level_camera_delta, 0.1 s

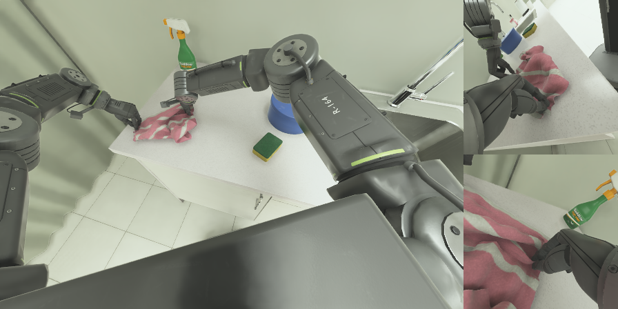R -181 467 491, 0 100 0, -38 0 93, 0, tips 11 31 106, 19 40 105, 5 42 106, -8 33 50, -18 33 44. L -370 467 408, 1 100 1, -100 1 -4, 0, tips 12 -40 104, 20 -41 105, 2 -37 105, -8 -34 51, -18 -33 46. Camera 1390, 0 86 52, 100 0 0

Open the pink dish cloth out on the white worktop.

R500494501500500500500t502517494i499494498m499493496r500501498l500500499 L503494500499498501500t502487495i498506497m502505498r500500498l500499498
